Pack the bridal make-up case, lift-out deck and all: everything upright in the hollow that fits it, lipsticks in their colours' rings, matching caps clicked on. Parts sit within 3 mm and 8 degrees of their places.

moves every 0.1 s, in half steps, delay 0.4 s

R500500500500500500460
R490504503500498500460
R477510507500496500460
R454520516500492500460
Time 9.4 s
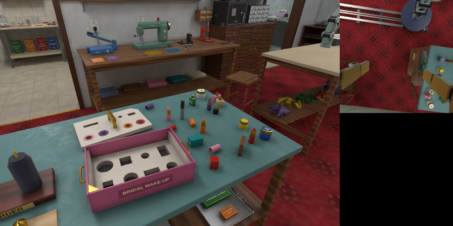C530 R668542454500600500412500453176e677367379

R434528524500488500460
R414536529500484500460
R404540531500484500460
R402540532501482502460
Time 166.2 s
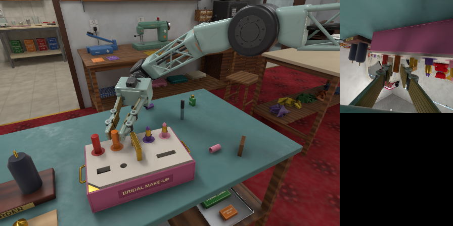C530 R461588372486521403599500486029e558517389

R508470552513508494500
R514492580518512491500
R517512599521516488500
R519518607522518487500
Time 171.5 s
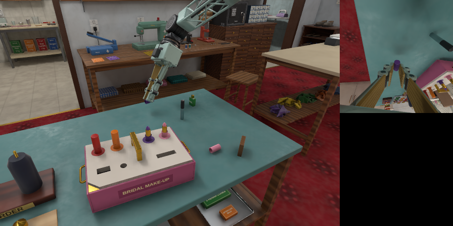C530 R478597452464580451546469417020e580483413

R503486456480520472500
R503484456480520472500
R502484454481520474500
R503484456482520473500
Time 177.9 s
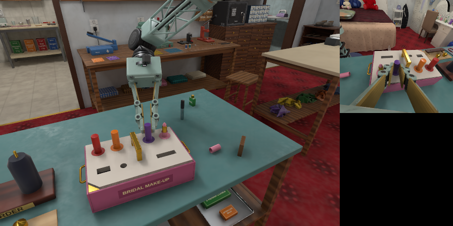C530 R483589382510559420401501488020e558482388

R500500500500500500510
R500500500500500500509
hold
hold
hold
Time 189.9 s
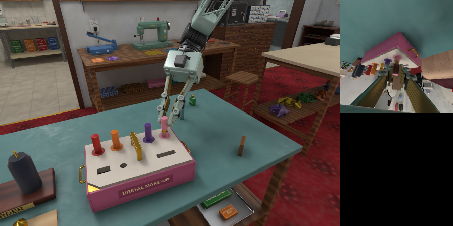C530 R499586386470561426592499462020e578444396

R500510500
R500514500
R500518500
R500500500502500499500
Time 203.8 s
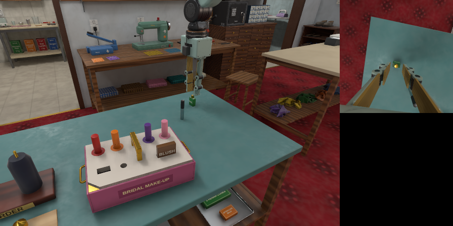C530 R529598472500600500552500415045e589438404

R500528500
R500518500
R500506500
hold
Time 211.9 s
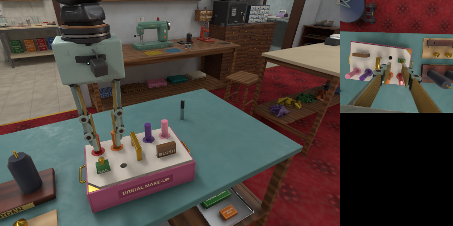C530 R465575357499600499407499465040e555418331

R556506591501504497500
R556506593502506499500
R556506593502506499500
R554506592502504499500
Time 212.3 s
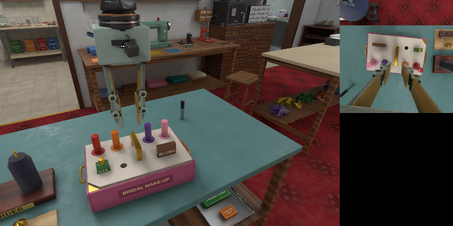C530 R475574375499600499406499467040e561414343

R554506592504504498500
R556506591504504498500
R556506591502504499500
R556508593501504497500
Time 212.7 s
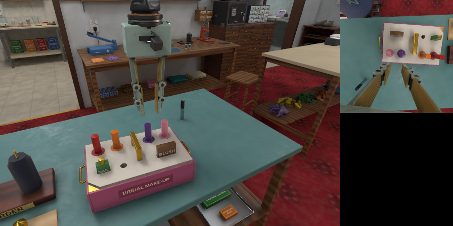C530 R488576395499600499405499470040e568414356

R554512592501506497500
R552516588
R550520585504504498500
R542524568504504500500
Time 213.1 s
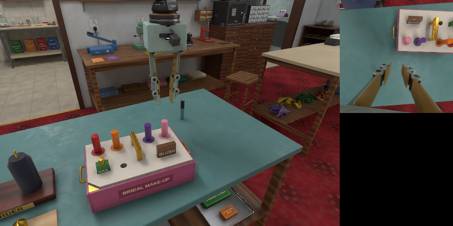C530 R501577417499600499404499474040e575414368

R530528552
R518526531
R510522515502502499500
R502514504
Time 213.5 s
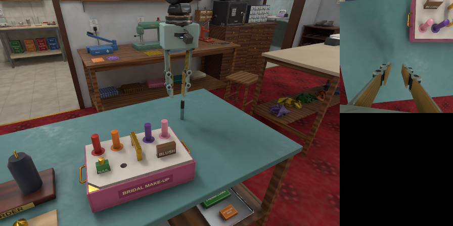C530 R512581435500600499403499477040e580418380

hold
hold
hold
R500512500502500499489
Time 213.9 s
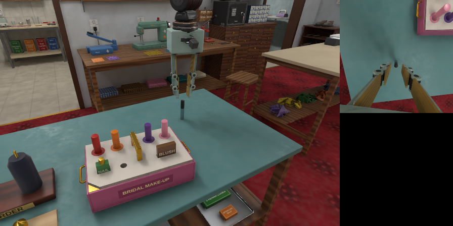C530 R515586439500600499403499478040e581422383

R500528500
R500542500
R500544500
R500538500
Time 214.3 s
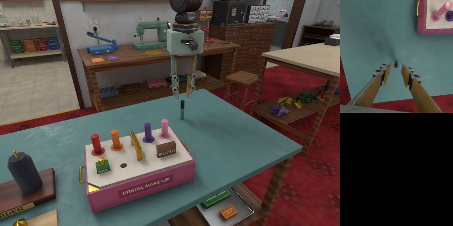C530 R514587439500600500403500478040e580422383

R500526500
hold
R500504500
hold
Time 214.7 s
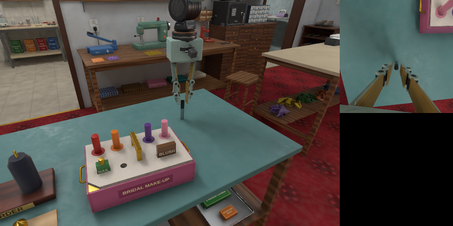C530 R514596439501600500403501478029e578428385

hold
R500500500500500500480
hold
hold
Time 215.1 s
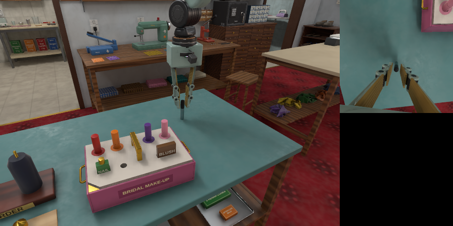C530 R514597439500600500402500478029e577429385

hold
hold
hold
R500492500
R500476500500500500494
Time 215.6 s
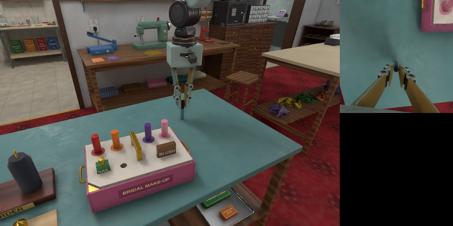C530 R514597439500600500402500478014e577429385

R497452495
R494426487
R487410473
R480410454499502498500
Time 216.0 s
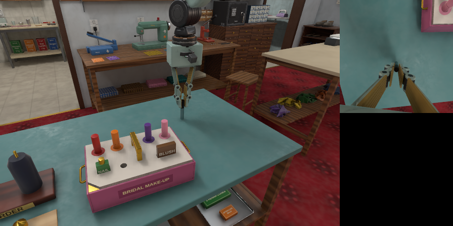C530 R514594439500600500402500478014e578427385

R470422434
R461434421498502496500
R455448413496502497500
R453464409497502499500
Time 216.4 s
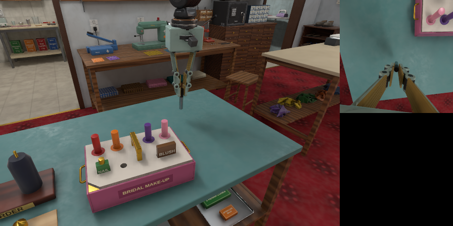C530 R512578434499600501402499478014e581415377

R453472405497504499500
R453478400
R453480403497502499500
R453482403497504499500
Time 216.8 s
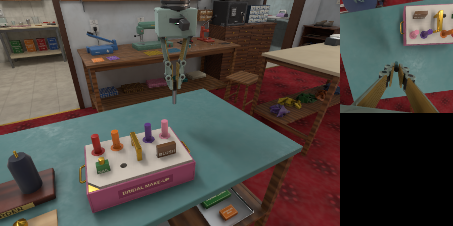C530 R503566416500600501402500480014e579406364

R450482402
R452482401498502501500
R452484401496502502500
R452488401496504502500
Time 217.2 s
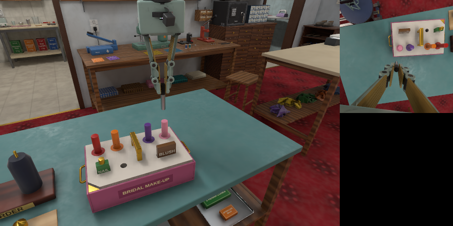C530 R491561392501600501401501484014e574403351

R451496404
R453506403498504501500
R455526408
R460546417498502501500
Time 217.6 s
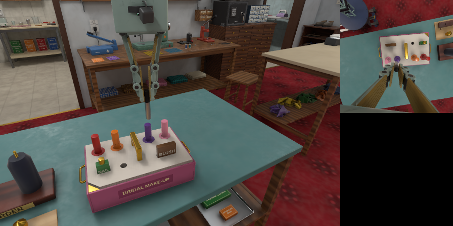C530 R482558373501600501401501485014e569402338

R470560439
R484564463
R492554484
R498540496
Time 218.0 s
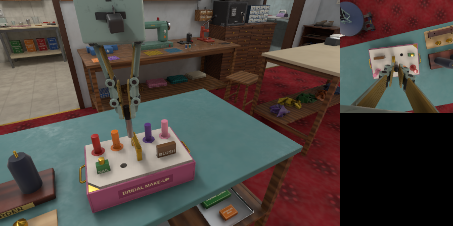C530 R471564351502600501401502488014e561407327

R501522502
R501508502499502503500
hold
hold
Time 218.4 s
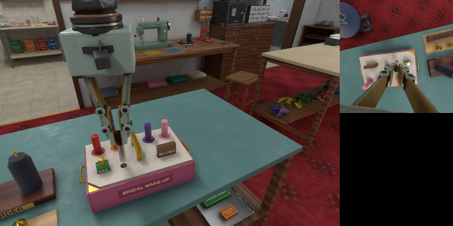C530 R469574348501600500401501488014e556414325

hold
R500502500
R500506500503500501500
R500508500
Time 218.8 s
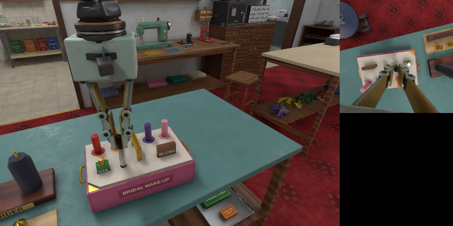C530 R469575348500600500401500488014e556414326

R500510500
R500512500
R500512500
R500510500
R500510500
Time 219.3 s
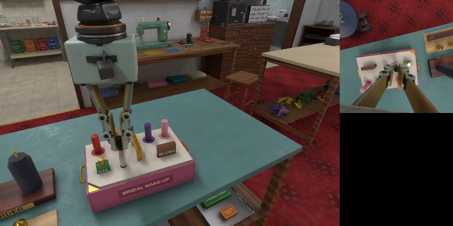C530 R469577348500600501401500488014e555414325

R500512500
R500512500
R500508500
hold
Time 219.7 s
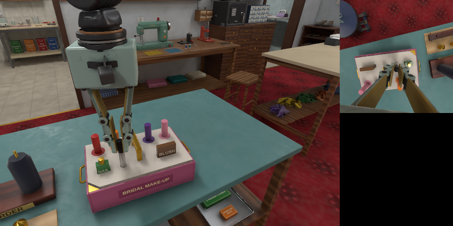C530 R469580348500600501401500488014e554416325

hold
R500500500500500500510
hold
hold
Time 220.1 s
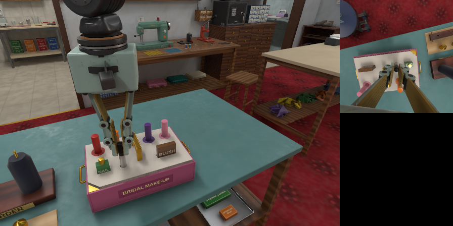C530 R470581348500600501401500488014e554417326

hold
hold
hold
hold
hold
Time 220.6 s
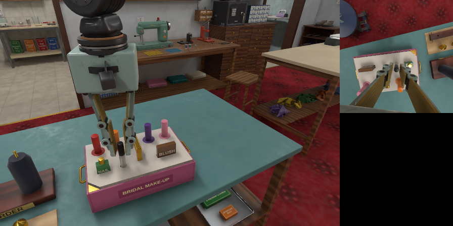C530 R470581348500600501401500488025e554417326

hold
R500484500
R500464500
R502432499
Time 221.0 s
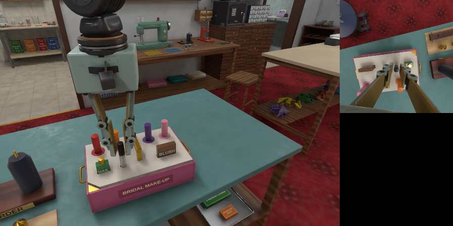C530 R470581348500600501401500488025e554417326

R504412498
R515398495
R531398491
R553410485
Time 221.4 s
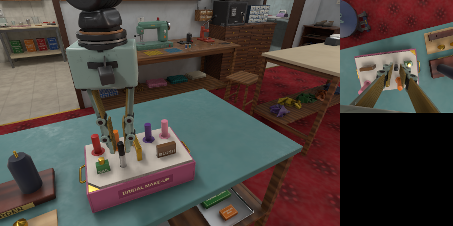C530 R470576348500600501401500488025e557412325

R568426480
R573448480
R565468482
R548484488
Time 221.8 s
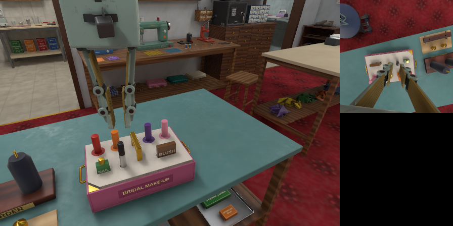C530 R476552346498600501401499488025e568397322

R531492491
R513498496
R504502498
hold
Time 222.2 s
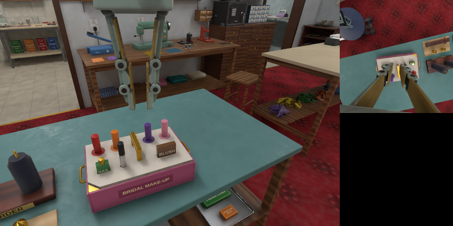C530 R488544342498600501401498488025e580385319

hold
hold
hold
hold
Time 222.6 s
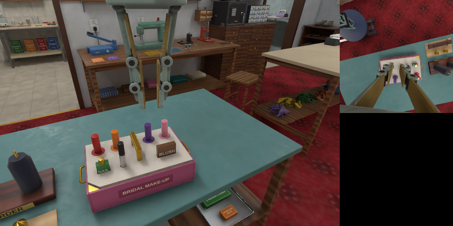C530 R491544342499600501401500488025e580384318

hold
hold
hold
hold
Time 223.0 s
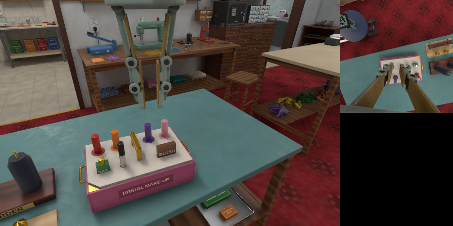C530 R491544342500600501401500488025e580384319

hold
hold
hold
hold
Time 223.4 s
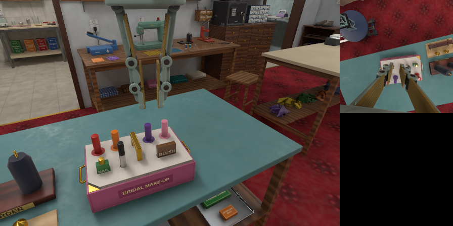C530 R491544342500600501401500488025e580384319

hold
hold
hold
hold
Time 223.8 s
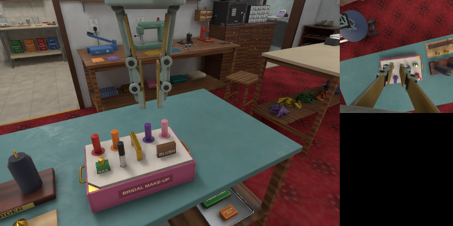C530 R491544342500600501401500488025e580384319

done
